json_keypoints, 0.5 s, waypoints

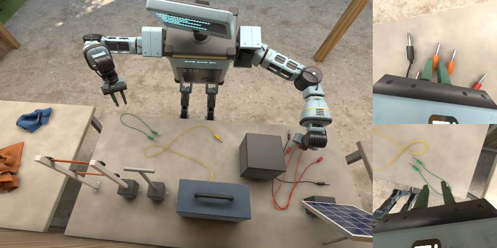R 386 -384 230, 32 14 -94, 42 -91 0, 31. L 433 590 15, -37 18 -91, 43 90 0, 13. Base. Camera 930 19 997, -50 -7 -86, -9 100 -2
{"right": {"points": [347.7, -400.8, 342.9, 374.9, -360.7, 230.2, 396.3, -406.8, 230.4]}, "left": {"points": [477.3, 568.8, 124.7, 440.5, 605.1, 15.1, 426.2, 575.3, 15.0]}, "base": [0.0, 0.0, 0.000]}

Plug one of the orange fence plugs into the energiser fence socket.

{"right": {"points": [348.0, -400.4, 342.9, 375.2, -360.3, 230.1, 396.6, -406.4, 230.4]}, "left": {"points": [481.5, 565.1, 188.6, 442.9, 596.9, 79.1, 433.7, 579.1, 79.0]}, "base": [-0.1, -0.1, 0.000]}
